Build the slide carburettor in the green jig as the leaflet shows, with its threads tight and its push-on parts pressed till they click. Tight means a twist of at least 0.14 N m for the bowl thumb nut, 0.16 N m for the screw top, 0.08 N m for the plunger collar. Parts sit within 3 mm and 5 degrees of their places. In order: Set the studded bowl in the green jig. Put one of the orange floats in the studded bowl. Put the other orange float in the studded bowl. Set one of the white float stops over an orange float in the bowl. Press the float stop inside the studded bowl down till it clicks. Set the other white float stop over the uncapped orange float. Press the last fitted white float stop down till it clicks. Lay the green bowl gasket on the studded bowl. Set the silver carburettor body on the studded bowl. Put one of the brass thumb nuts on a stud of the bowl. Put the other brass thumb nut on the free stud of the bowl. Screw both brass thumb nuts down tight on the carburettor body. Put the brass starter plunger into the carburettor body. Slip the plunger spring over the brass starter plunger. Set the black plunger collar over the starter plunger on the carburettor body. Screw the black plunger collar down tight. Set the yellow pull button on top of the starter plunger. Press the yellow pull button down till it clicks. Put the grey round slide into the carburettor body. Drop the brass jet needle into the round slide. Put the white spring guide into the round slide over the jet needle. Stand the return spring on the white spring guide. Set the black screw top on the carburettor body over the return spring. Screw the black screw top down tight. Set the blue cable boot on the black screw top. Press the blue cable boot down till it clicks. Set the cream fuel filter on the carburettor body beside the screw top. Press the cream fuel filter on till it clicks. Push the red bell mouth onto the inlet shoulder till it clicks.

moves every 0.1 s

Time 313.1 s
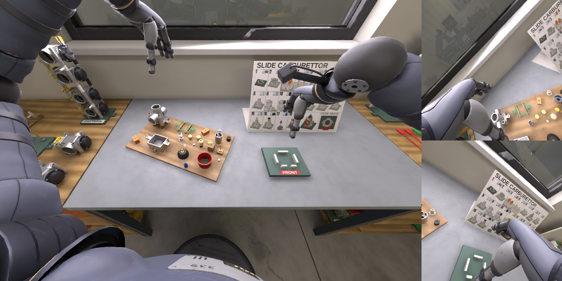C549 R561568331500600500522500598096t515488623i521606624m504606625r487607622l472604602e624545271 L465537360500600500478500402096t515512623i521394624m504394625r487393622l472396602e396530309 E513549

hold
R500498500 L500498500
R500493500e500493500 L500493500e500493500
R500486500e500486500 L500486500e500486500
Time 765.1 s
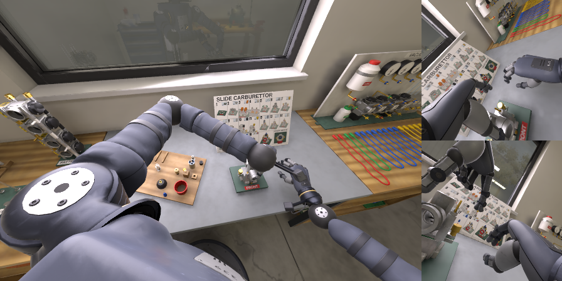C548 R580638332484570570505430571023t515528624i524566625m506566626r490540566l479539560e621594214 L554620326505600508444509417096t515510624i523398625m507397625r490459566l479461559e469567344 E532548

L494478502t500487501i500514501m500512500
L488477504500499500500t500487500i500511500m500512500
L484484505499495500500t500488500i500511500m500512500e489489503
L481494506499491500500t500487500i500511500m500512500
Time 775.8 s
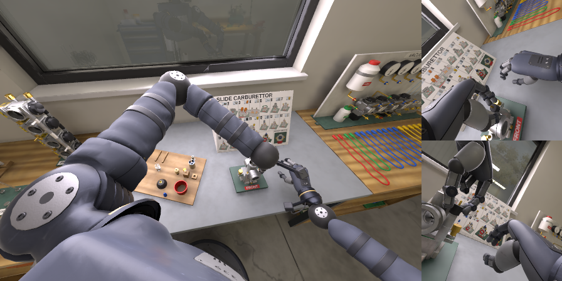C548 R580638332484570570505430571023t515528624i524566625m506566626r490540566l479539560e620594215 L554624325501600500452500412021t516472624i523437626m506436625r490457556l478459551e477550344 E532548

L500500499500463501500t499500500i500498500m500499500r500502506l501502506
L500499500501477501500m500499500r500501504l500501504
L500500500500491501500r500500503l500500502
Lr500500502l500500502
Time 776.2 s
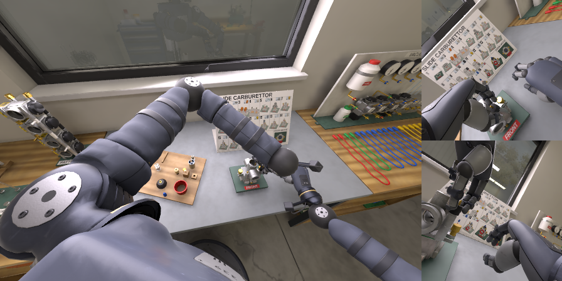C548 R580638332484570570505430571023t515528624i524566625m506566626r490540566l479539560e620594215 L554623325500600500486500401022t515472624i523435626m506435625r490459561l478460556e485552341 E532548

L499500500500500500500
Lr500500502
L500500500500499500500t500495500i500505500m500504500r500500503l501500502
L500500500500493500500i500506500m500505500r500500503
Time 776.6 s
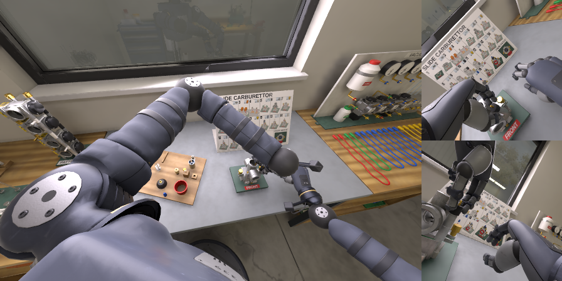C548 R580638332484570570505430571023t515528624i524566625m506566626r490540566l479539560e621594214 L554623325500600500486500401020t515471624i523436626m506436625r490460564l478461558e486552341 E532548

L500500500500488500500t500495500i500506500m500505500
Lt500498499i500502499m500501499
L500500500500502500500t501491497i499505498m500503498r500500499l500500499
L500500500500520500500t502483494i499509497m499507497r500500497l500500497e487491505
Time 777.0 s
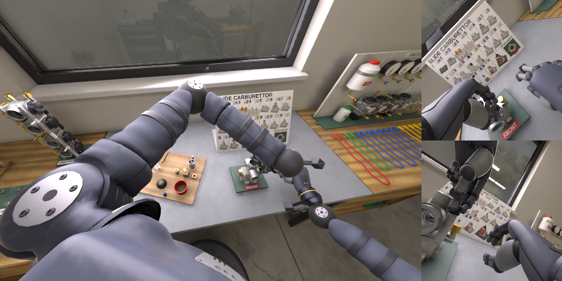C548 R580638332484570570505430571023t515528624i524566625m506566626r490540566l479539560e621594214 L554624325500600500495500400013t515467624i524439626m506439625r490460566l479461559e487553341 E532548

L500500500500536500500t503480492i498511496m499509496
L499499500500544500500t502481493r500500497e465486511
L499499500500545499500r500500497l501499498
L500499500500545499500l501499498e462488508
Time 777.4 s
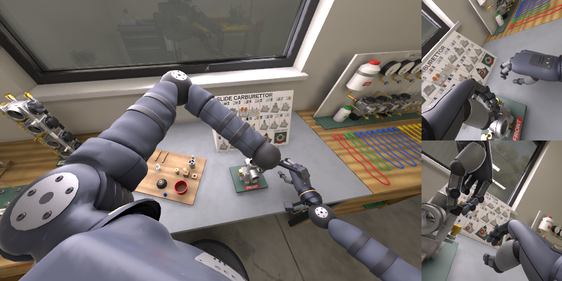C548 R580638332484570570505430571023t515528624i524566625m506566626r490540566l479539560e621594214 L554624325499600500447500415009t516465623i523441625m505441624r490460562l479461556e474548345 E532548

L500499500500545500500r500500497l501499498
L500499500499545500500l500500498e473484502
L500499500499542500500r500499497l500500498
L500499500500527499500
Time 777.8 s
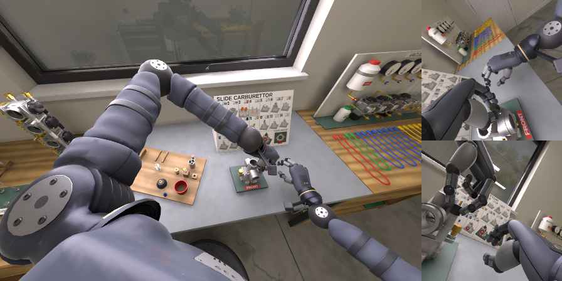C548 R580638332484570569505430572023t515528624i524566625m506566626r490540566l479539560e621594214 L554623325499600500404499471010t516465623i523441625m505441624r490460559l479460553e463541346 E532548

L500499501500510499500t500482493r500499498l500499498
hold
Lt499482493r499499498
hold
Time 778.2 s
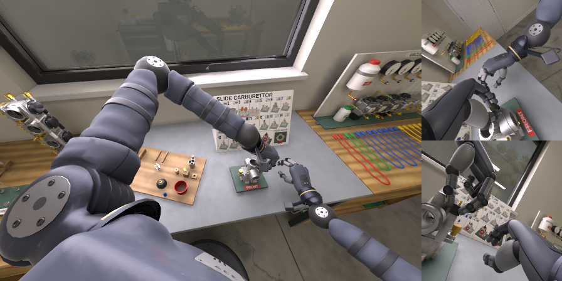C548 R580638332484570570505430571023t515528624i524566625m506566626r490540566l479539560e621594214 L554623325500600500402500480009t516465623i523441625m505441624r490459557l478459551e462540346 E532548

hold
L501499499500497500500t500491497i499505498m500504498
L501500499500492500500t501500500i500500501m500501500r501500501
L500500499500480500500t500501500i500498500m500498500e508509500
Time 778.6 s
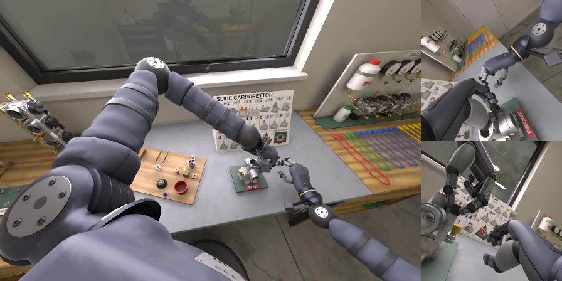C548 R580638332484570570505430571023t515528624i524566625m506566626r490540566l479539560e621594214 L554623325500600500403500477010t516466623i523440625m505441624r490458556l478459551e462541346 E532548

L500500500500468501500t500502500i500497500m500497500
L501500500500461500500m500497500
L500500499500460500500m500499500e528514496
L500500499500460500500
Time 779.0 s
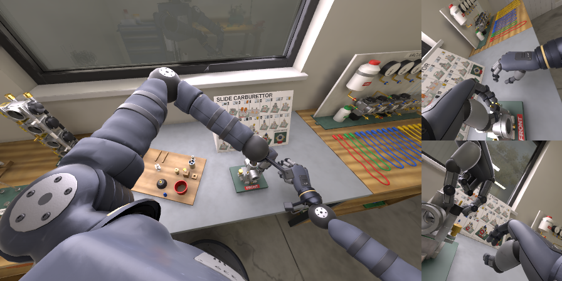C548 R580638332484570570505430571023t515528624i524566625m506566626r490540566l479539560e621594214 L554623325500600500428500430016t516469624i523437625m505438624r491458557l478459551e470547345 E532548

L500500499500460501500e536509492
L501500500500460501500t500501500i500498500m500499500r499501502l500502502
L501500499501463501500
L500501499501477501500t500501500i500499500e521506493
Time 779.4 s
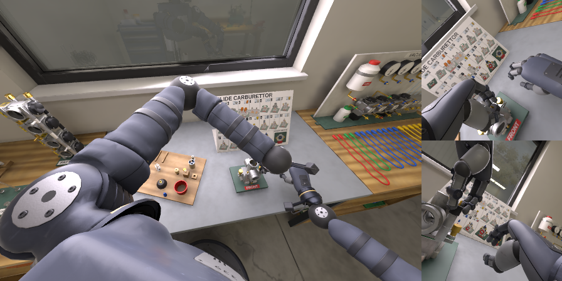C548 R580638332484570570505430571023t515528624i524566625m506566626r490540566l479539560e621594215 L555624325500600500478500403018t516469624i523436625m505437624r490459558l478460553e483552342 E532548

L499501500500491500500r500500502l500500503
L499500501m501499501r500500504l501500503
Lt500501501r500500504l501501503
L500500499500499501500t499498501i500504500m501502501r500501506l501500505
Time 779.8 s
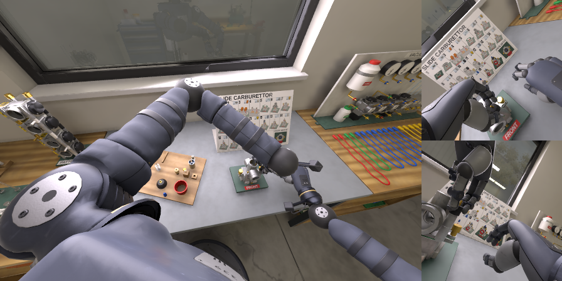C548 R580638332484570570505430571023t515528624i524566625m506566626r490540566l479539560e621594214 L555623325501600500486500401019t516470624i523436625m506436625r490459562l479461556e486552341 E532548

L500500499500493501500t499496500i500505500m500505500
L500500500500488500500t500495500i500505500m500505500l500500502
Lt500496499i500501499m500502499r500499500
L500500500500502500500t501489496i499504498m500504497r500499498l500500498
